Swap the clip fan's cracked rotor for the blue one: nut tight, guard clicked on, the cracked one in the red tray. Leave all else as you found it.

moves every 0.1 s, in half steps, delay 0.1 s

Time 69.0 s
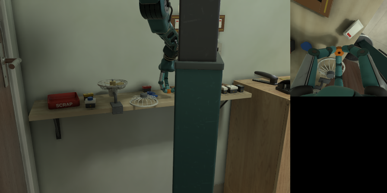C517 R526580546500600500519500402020t500483651i516509652m484510652e507488478

Ri486494493
Ri486494493m514493493
Ri486495493m514493493
Ri486495493m514493493
Ri486495493m514493493
R500510500i486495493m514493493e499512497
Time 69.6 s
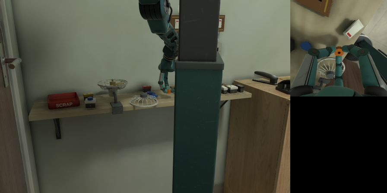C517 R526580546500600500519500402021t500483651i516510652m483510651e507488477

R500524500i486495493m514493493e499528497
R500536500i486495493m514493493e499540497
R500534500i485495493m514493493e499536497
R500524500i485495493m514493493e498524499
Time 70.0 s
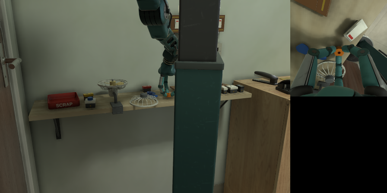C517 R526586546500600500519500402021t500483651i516510652m483510651e507493477

Ri485495493m514493493e500508500
Ri485495493m514493493
R500498500i485495493m514493493
Ri485495493m514493493
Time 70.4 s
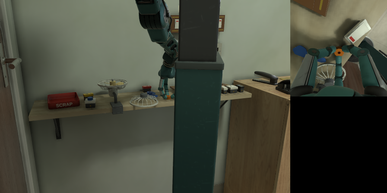C517 R526588546500600500519500402021t500483651i516510652m483510651e507496477

Ri485495493m514493493
Rt500504498i492497497m507496497
Rt500501500i499500500m501500500
Rt500499500i501500500m499500500
Rt500498500i501501500m499501500
Ri502501499m499501499
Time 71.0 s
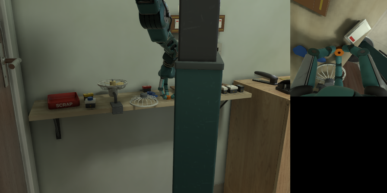C517 R526588546500600500519500402023t500482652i518510652m482510652e507496477

Rt500497500m498501500
Rt500491500i507504500m493504500
Rt500491501
Rt500493501i506503501
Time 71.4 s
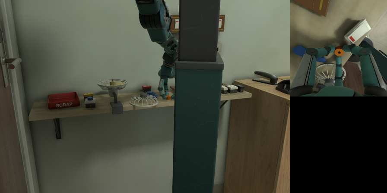C517 R526588546500600500519500402030t500478652i520512652m479512652e507496477

hold
Rt500498500
Rm499500501
R497488501
R497468501503498499500
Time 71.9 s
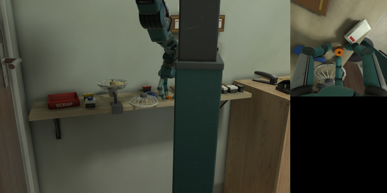C517 R526588546500600500519500402043t500470652i526515653m474515652e507496477

R483454495508492497500
R460450488517482494500
R437450485527472492500
R421448483534464490500
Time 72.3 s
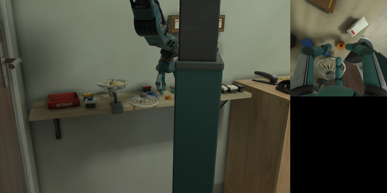C517 R522580546502600506525505403044t500470652i526515653m474515653e501503467

R409446480539458488500
R405446479540456486500
R405448479542454487500
R404452480542454487500
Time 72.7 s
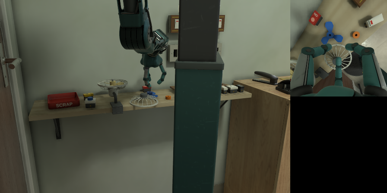C517 R505568542505594533552526419044t500470652i526515653m474515653e491511446

R402456481542454487500
R398462480542456487500
R398468480543456490500
R400472481541456489500
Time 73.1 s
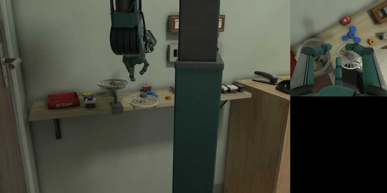C517 R484558539499580561577539450044t500470652i526515653m474515653e486513431

R406474481539458488500
R426478485530468491500
R450486490521478496500
R476494496512488498500
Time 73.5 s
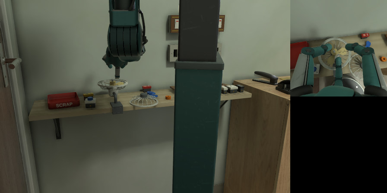C517 R466552536486563577589541482044t500470652i526515653m474515653e486512423

hold
hold
hold
hold
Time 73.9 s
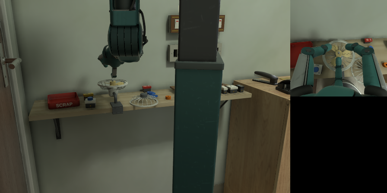C517 R462551535481558580591541492044t500470652i526515653m474515653e486512423

R498502504489494495500t500501500i498499500m502499500
R497508507479486489500i499500500m501500500
R497512512466480482500
R498518514456476476500
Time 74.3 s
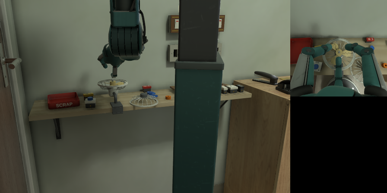C517 R461552536480566572593535494042t500471652i525514653m475515653e486512426

R500518517452474474500
R498520516450474473500
R496520516450474473500
R496520516450472473500
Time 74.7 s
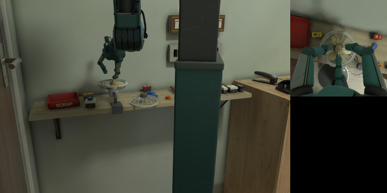C517 R461557538484589542599516504042t500471652i525514653m475515653e487511446

R496520516452472476500
R496518516455476477500
R495520511464482481500
R498524506477486488500
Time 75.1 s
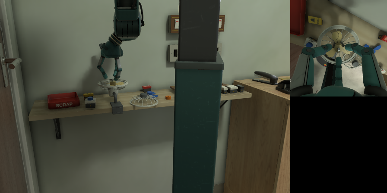C517 R460562540496600508598502519042t500471652i525514653m475515653e484503471

R498530499489492495500
R501528498496498498500
R501518498
hold
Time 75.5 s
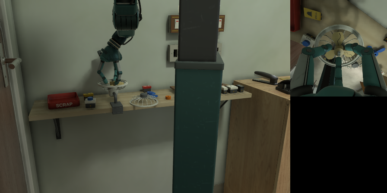C517 R460568540500600500597500523042t500471652i525514653m475515653e483497480

hold
hold
hold
Rt500505500i495497500m505497500
hold
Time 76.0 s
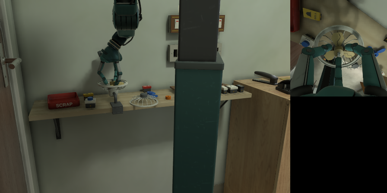C517 R460568541500600500597500523042t500471652i525514653m475515653e483497480

Rt500505500m505497500
Rt500505500i495497500m505497500
Rt500505500i495497500m505497500
Rt500505500i495497500m505497500
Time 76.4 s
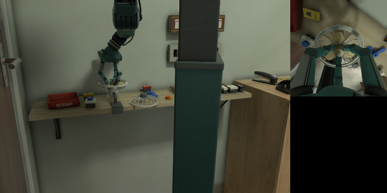C517 R460568541500600500597500523031t500476652i520512653m480512653e483497480

Rt500505500i495497500m501499499
Rt500505498i493496497m508495496
Rt500514493i481489488m521488488
Rt500518490i476486484m526485484
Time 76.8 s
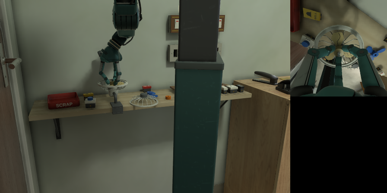C517 R460568541500600500597500523023t500481653i517510654m482510653e483497480

R500490500
R500470500
R498452499
R496444498
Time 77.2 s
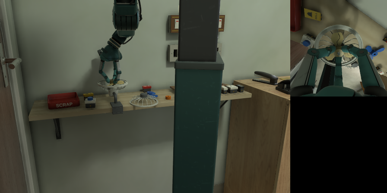C517 R460565541500600500597500523021t500482652i515509652m483510653e483497480

R476456495500502500500
R442480489500504500500t500519490i475486483m528484482
R414500482498506499500t500516491i478488485m525486484
R398510480500508500500i478488486
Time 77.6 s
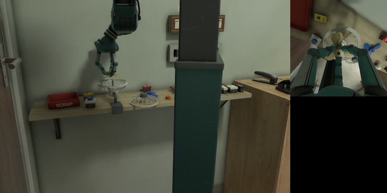C517 R455557540500600500598500522020t500482652i515509652m483510653e480498478

R392518480500508500500i478488486
R392524478500508500500
R396530479500508500500t500518490i475487483m528484481
R400538481502508501500t500521488i472485480m530482478
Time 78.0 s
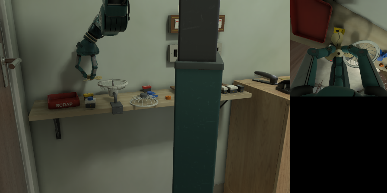C517 R435559536501600500599499517021t500482651i515509652m483510653e471498476

R402542481501508503500t500523487i470484478m533481476
R404544482501508503500i470484477
R418538484502506501500i470484477
R438530488502506501500i470484477
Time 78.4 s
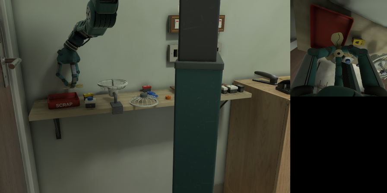C517 R412569531500600500599500510020t500482651i515509652m483510652e460494478

R464518494i470484478m533481475
R486506498i470484478
R497500501t500520489i472486481m531482478
Rt500515492i478489486m525486484
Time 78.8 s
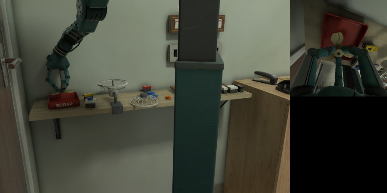C517 R403573529501600500600499508020t500482651i515509652m483510652e454489480

Ri478490486
Ri478490486
Ri478489486
Ri477490486
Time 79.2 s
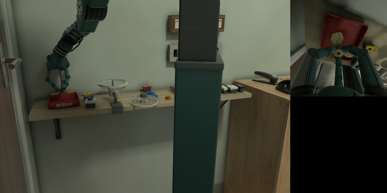C517 R403573529500600500600500508020t500482651i515509652m483510652e454489480

Ri477490486
R500504500i477490486
R500518500i477490486e499516502
R500534500i477490486e500534500
R500548500i477490486e498540504
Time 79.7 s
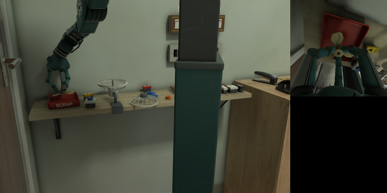C517 R403576529500600500600500508020t500482651i515509652m483510652e453489481

R500548500i477490486e495536507
R500542500i477490486e498538504
R500528500i477490486e504546495
Ri477490487e504532495
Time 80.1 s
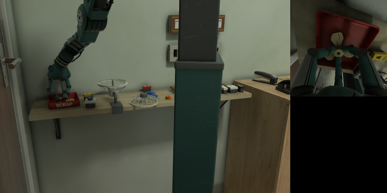C517 R403585529500600500600500508020t500482651i515509652m483510652e453498481

Rt499516492i476490486m526485483
Rt499518491i475489484m527484482
Rt499516492i477490486m525486484
Ri477490486
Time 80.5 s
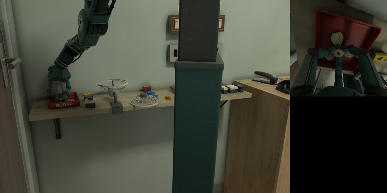C517 R403586529500600500600500508020t500482651i515509652m483510652e454501480

Rt500510495i484494492m517490491
Rt500503499i496498498m504497498
Rt500499500i501500500m499500500
Rt500499500
Rt500498500i501501500m499501500
